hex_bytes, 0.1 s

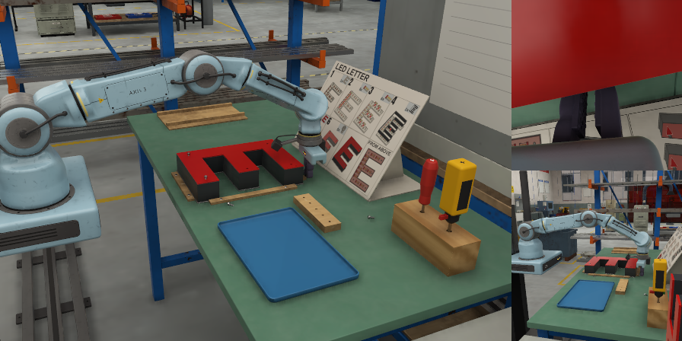R 154 609 1299, 1 100 0, -27 0 96, 8. Base. Camera 622, 0 42 91, 100 -1 0

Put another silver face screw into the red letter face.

800800800800800800ECD800800800
